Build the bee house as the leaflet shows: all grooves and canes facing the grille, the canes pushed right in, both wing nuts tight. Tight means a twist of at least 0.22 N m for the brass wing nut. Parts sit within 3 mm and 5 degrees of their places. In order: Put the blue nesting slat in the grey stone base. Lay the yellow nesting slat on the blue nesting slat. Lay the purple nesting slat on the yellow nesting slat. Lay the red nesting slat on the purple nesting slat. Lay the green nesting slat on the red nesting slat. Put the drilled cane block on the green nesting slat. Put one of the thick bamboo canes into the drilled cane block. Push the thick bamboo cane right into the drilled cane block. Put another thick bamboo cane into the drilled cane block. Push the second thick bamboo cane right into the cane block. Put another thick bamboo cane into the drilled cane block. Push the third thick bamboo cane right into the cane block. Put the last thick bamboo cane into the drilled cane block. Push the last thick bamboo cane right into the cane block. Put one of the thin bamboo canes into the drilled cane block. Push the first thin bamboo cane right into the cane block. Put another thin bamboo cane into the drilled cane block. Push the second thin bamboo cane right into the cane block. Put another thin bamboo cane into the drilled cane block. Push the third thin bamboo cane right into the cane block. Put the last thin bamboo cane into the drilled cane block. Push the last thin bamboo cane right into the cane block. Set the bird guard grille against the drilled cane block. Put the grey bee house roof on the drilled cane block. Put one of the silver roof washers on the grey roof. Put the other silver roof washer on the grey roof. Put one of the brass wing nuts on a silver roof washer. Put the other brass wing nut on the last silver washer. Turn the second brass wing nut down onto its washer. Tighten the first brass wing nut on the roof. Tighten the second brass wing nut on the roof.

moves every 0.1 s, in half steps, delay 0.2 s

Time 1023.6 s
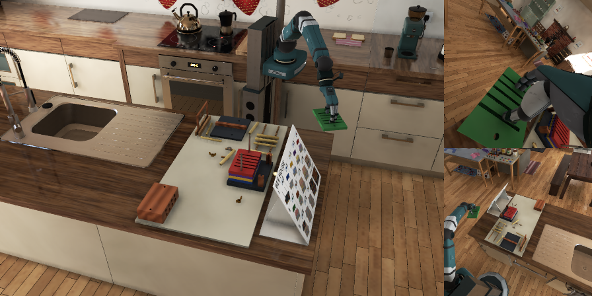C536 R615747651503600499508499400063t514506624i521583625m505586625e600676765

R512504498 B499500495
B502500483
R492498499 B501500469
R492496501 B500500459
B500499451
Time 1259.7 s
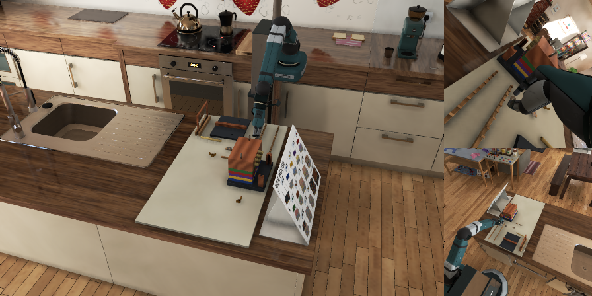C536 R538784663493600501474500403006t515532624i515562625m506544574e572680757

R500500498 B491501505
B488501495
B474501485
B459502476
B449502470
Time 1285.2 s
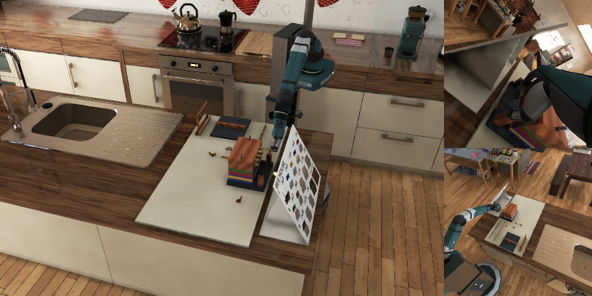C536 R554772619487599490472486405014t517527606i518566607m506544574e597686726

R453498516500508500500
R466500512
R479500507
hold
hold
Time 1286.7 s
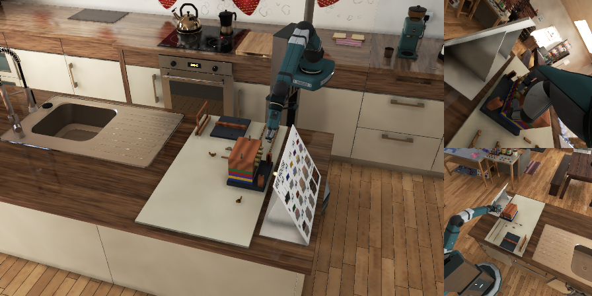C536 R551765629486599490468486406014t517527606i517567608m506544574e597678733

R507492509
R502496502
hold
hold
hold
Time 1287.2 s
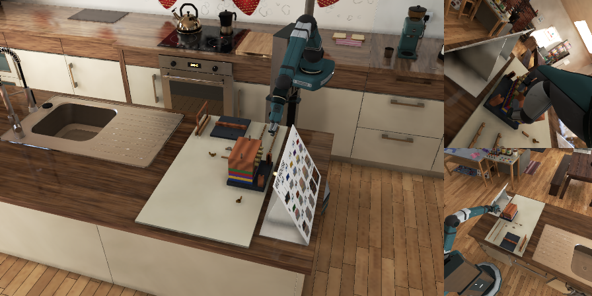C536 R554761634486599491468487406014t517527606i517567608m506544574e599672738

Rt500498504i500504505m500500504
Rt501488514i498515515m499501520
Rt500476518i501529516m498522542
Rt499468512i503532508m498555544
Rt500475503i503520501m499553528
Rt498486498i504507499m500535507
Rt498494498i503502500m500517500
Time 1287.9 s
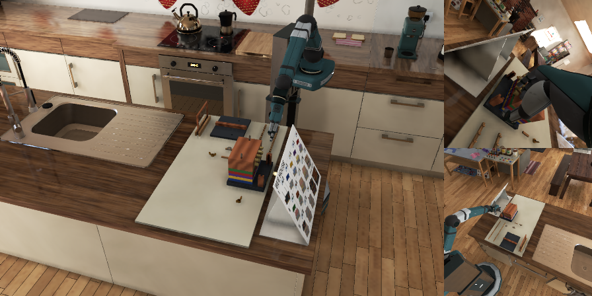C536 R554761634486599491468487406064t517503625i517597626m504566618e599672738

Rt498497499
Rt499507501i500497500m500494500
R500494502t500517502i500486501m500488500
R499488504500502500500t500516501i500486501m500488500
R495488509497508496500t500512500i500489500m500488500
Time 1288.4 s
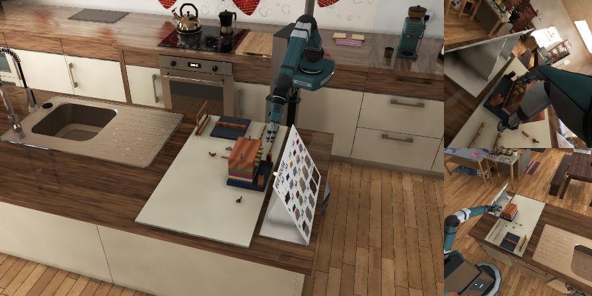C536 R554761634486599491468487406096t515490623i521604625m504603625e599672738

R489492519491516489500t500511500i500489500m500488500
R484496532486526484500t500513500i500489500m500488500
R480498546483534478500t500512500i500489500m500488500
R477498551479538475500t500510500i500488500m500488500
R475500553477540473500t500509500i500488500m500488500
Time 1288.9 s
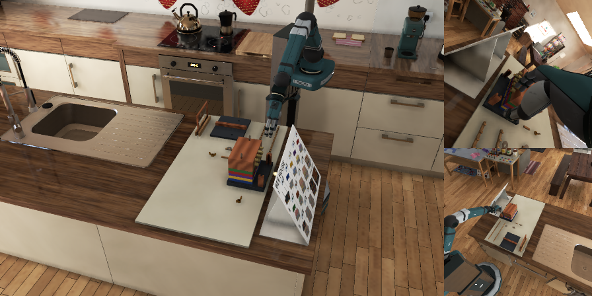C536 R552758636491599487460485410059t515511625i521584626m504584625e599669742

R472502555477540473500t500509500i500488500m500489500
R472502557477540473500t500509500i500493500m500494500
R474502557475540474500t500504500i500495500m500496500
R474502555475540474500t500501499i500497499
R474502555473538474500t501506498i500494498m500496499
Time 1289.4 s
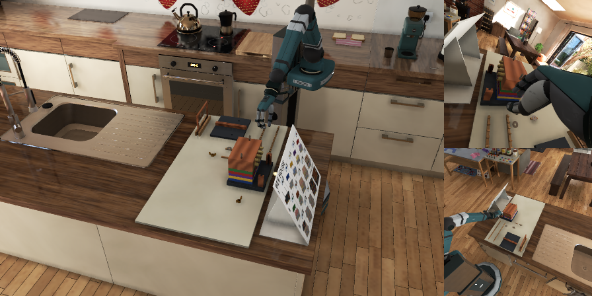C536 R546758651507594465424483437022t515528625i521565626m504565626e599663750

R474504555473538474500t500501500i500500499m500499500
R477502553475536474500i500502501
R479502548477532479500
R485502534482524483500m500501500
R491502521489514490500
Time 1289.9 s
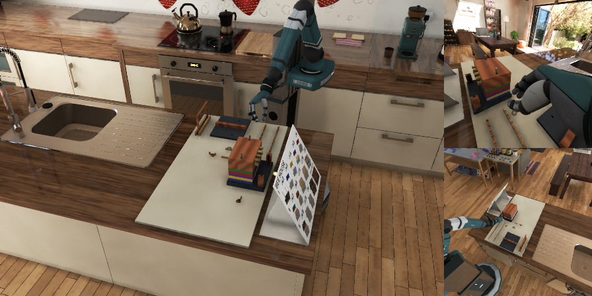C536 R540758664512579440404493472016t515531624i521562625m504562625e598659757

R494502511497506496500
hold
R498500502500500500500
hold
hold
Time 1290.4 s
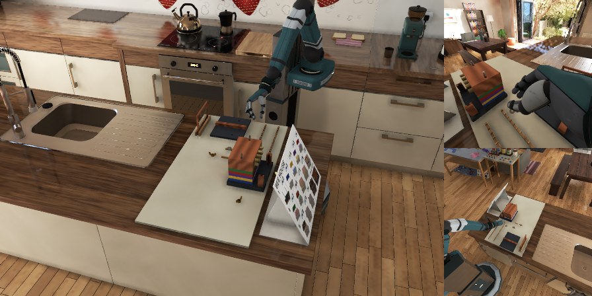C536 R538758669510572432401499484018t515530624i521563626m504563625e598658759

B498500493
B495500480
B490500464
R498500502 B486501451
R498500502 B484501440
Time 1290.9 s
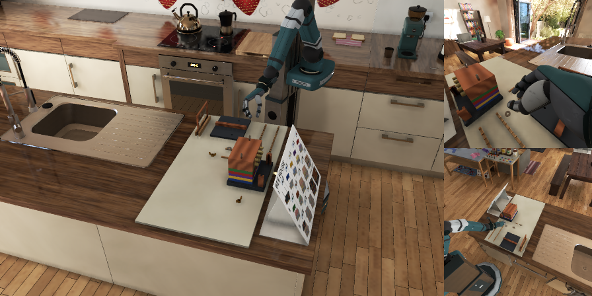C536 R531758673507572431401499488018t515530624i521563626m504563625e596658760

R498500502 B482501434
R500500500500500500500 B481501430
B481501429
B482501432
B483501440
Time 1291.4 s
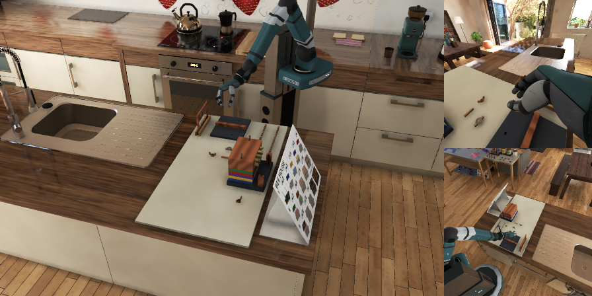C536 R496758702491572431401499512018t515530624i521563626m504563625e580658770

B487501452
B491500465
R502500498 B495500480
hold
R502500498
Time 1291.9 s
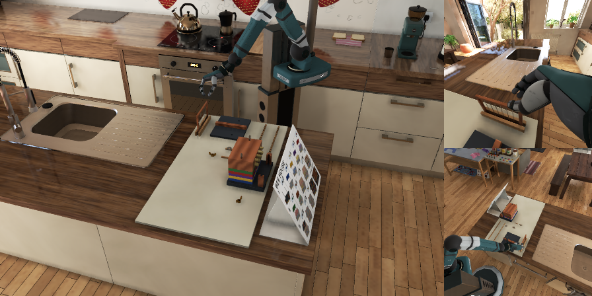C536 R474758730479572434405499530018t515530624i521563626m504563625e569658782

hold
hold
hold
R500512500
R502524498
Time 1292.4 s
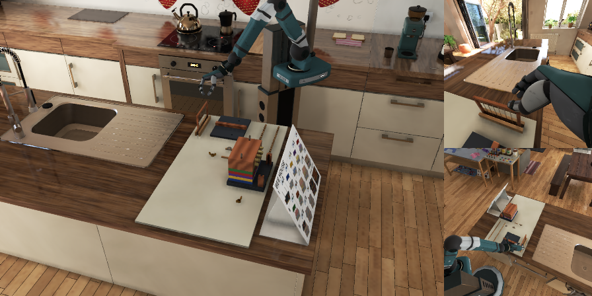C536 R474758730478572434405499530018t515530624i521563626m504563625e568658783

R502538498
R502546498
R500542500
R500532500
R500522500
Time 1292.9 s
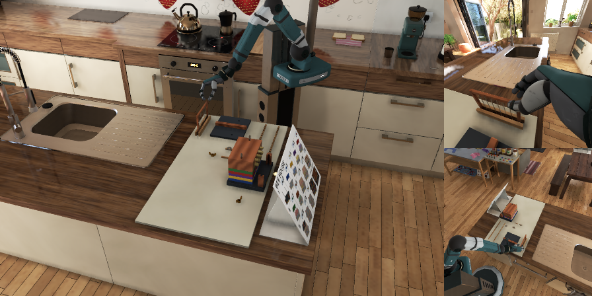C536 R475767730479572434405499530018t515530624i521563626m504563625e564661781

R500518500
R500510500
R500504500500500500500
hold
hold
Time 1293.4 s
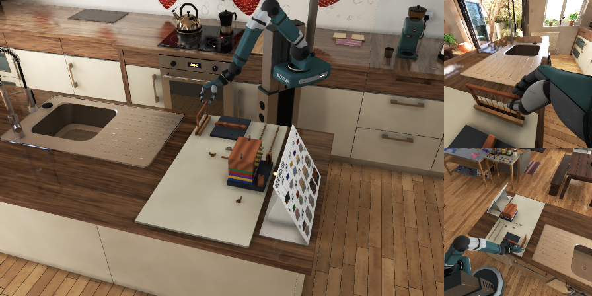C536 R474772730478572434405499530018t515530624i521563626m504563625e560665779

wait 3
Rt501510499i500491497m500491496
hold
Rt501511499i500491497m500491496
Rt501512497i500491496m501492495
Rt501515495i500491496m501492495
Rt501516495i499491496
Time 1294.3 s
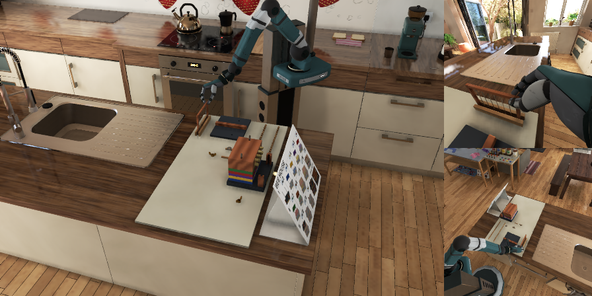C536 R474772730478572434405499530005t516536624i521556624m504556623e560665779

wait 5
R499502504
hold
R498500502
hold
hold
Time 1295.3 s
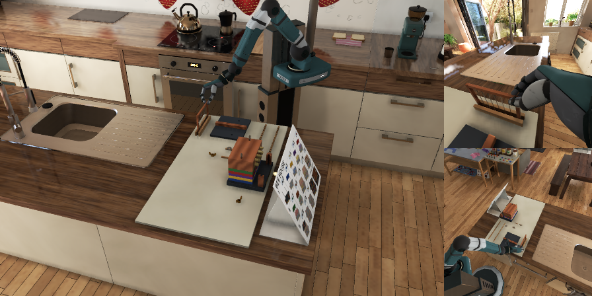C536 R474772730478572434405499530003t516537625i521555623m505555622e560665779

R500490502
R500478502
R500466502
R500462502
R500466502
R500472502
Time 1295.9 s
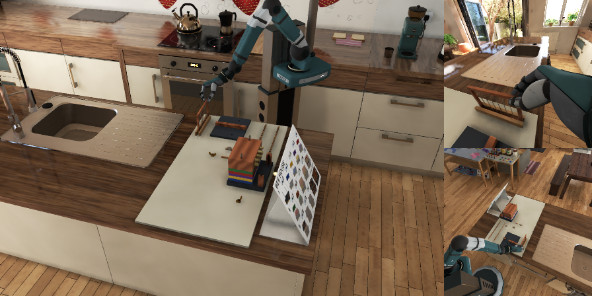C536 R474768730478572434405499530003t516537625i521555623m505555621e562663780

R500482500
hold
hold
hold
hold
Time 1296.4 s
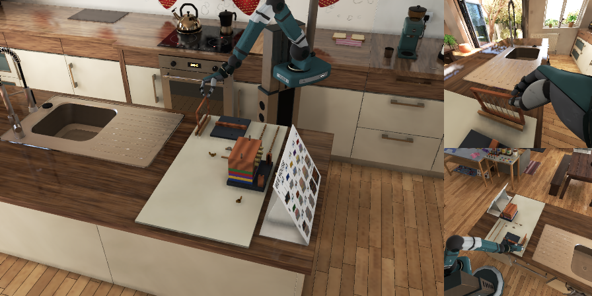C536 R474762730479572434405499530003t516537625i521555623m505555621e566660782

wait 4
R500494502
R500488502
R500482502
R500480500
R500480500
R500484500
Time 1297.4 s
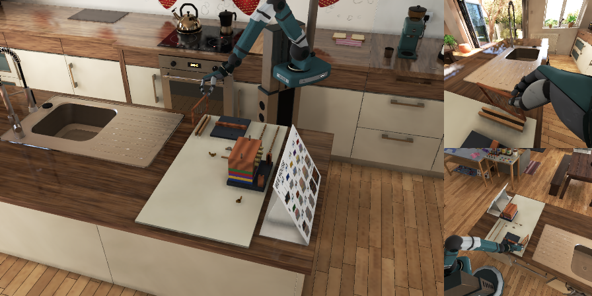C536 R474759730478572434405499530003t516537625i521555623m505554620e567659783

hold
R500496500
hold
hold
R500500500498500502500
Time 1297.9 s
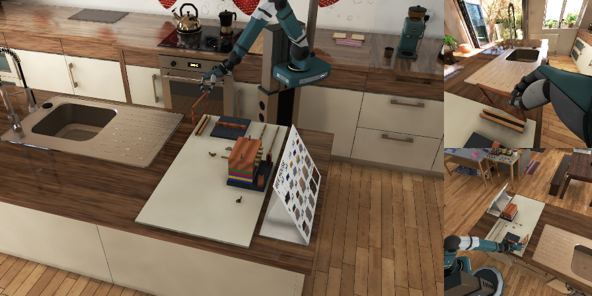C536 R474757730478572434405499530003t516537625i521555623m505554620e569658784

R500498500497500504500
R502496500497500504500
R504496499497500506500
R504494499495500509500
R504494499495500509500
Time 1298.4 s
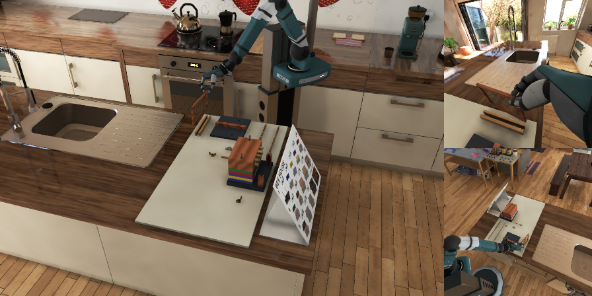C536 R474756730477571433405497531003t516537625i521555623m505554620e569658784

R504494501495500509500
R506494501494500511500
R504496499495500509500
R504496499497500508500
R502498498497500506500
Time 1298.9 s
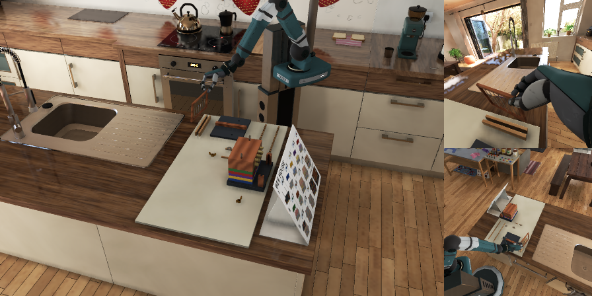C536 R476754730470565430405490531003t516537625i521555623m505554620e570658784

R502498498497500504500
hold
hold
hold
hold
R508494503
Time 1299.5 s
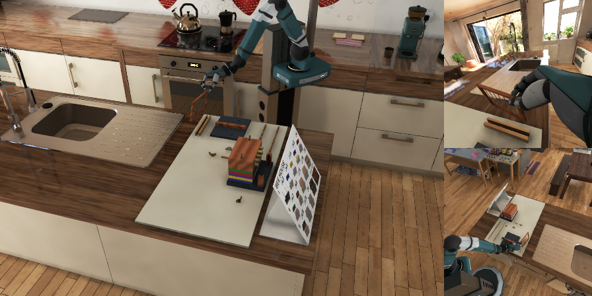C536 R476754730468562429406487531003t516537625i521555623m505554620e569658783

R519486507
R531478512502498502500
R539472513
R541468514502498502500
R541470514502498502500
R533476510
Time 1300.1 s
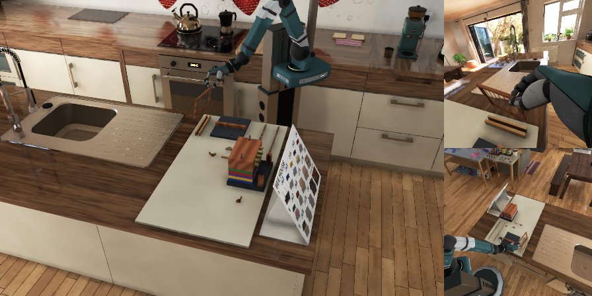C536 R480750732468563429406486530003t516537625i521555623m505554620e576654786

R524482505
R512492502
R504498499
hold
hold
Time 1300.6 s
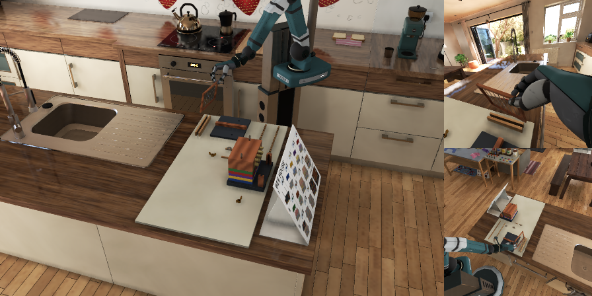C536 R489744735468563429405485529003t516537625i521555623m505554620e584650790

hold
hold
hold
R500498498
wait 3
B500500503
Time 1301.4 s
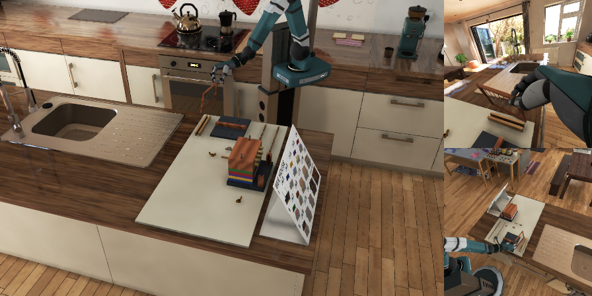C536 R489744734469563429405485529003t516537625i521555623m505554620e585650790

B500500511
B501500522
B502500534
R502500498 B502500545
R502500498500500502500 B502500555
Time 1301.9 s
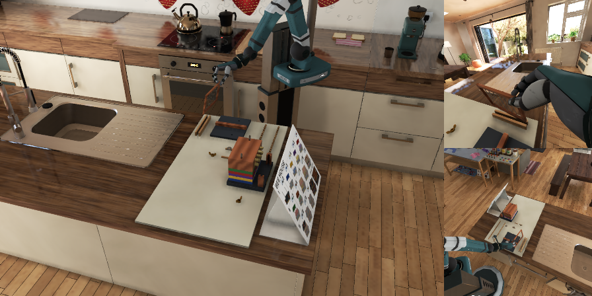C536 R492744731471563428405485526003t516537625i521555623m505554620e585650790

B503500564
R502500498500500500500 B503500570
B504500575
B504500578
B504500579
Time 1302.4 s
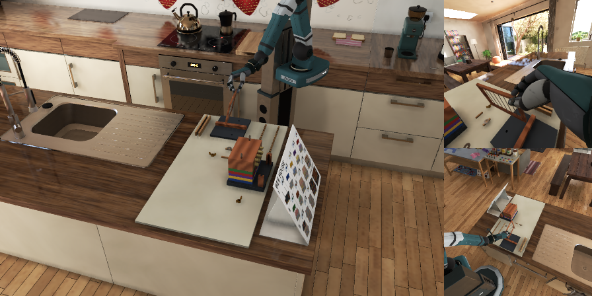C536 R513744708487563423401485505003t516537625i521555623m505554620e592650786

B503500578
B503500576
B503500572
B504500566
B503500558
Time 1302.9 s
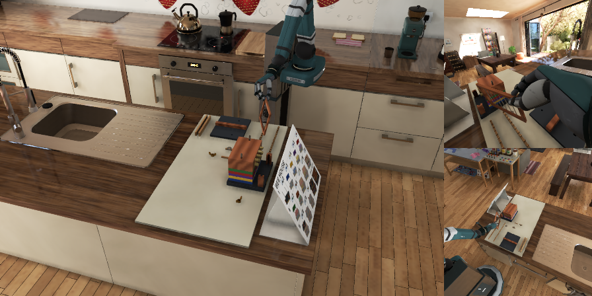C536 R552744685511563423405485474003t516537625i521555623m505554620e601650783

R500500500 B502500549
B502500539
B502500528
R500500500 B501500516
B502500505
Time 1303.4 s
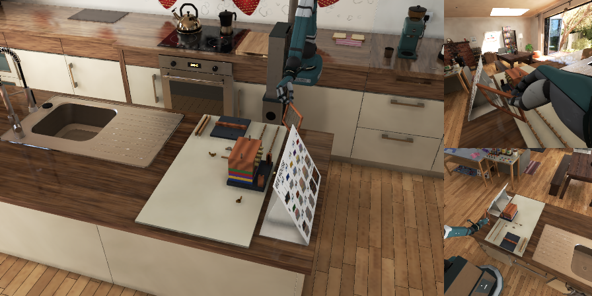C536 R577744677526563426411485456003t516537625i521555623m505554620e608650783

B510500500
B523500499
B536500500
B547500501
B555500501
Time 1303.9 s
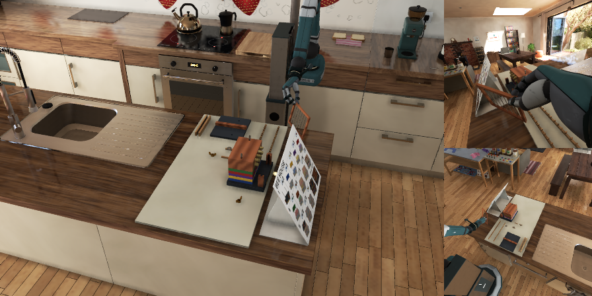C536 R585744675527563427412485455003t516537625i521555623m505554620e614650782

B561500501
B563500501
B563500501
B559500500
B552500500
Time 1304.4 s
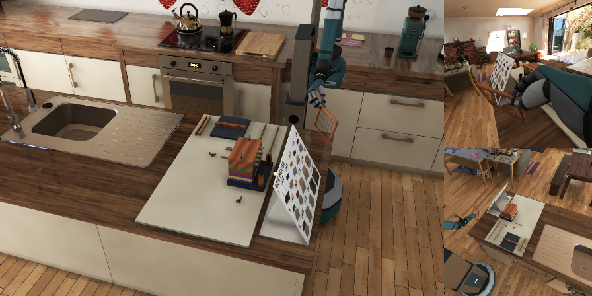C536 R616744666527563427412485455003t516537625i521555623m505554620e642650774

B542500500
B530500500
B517500500
B507500498
B507500489
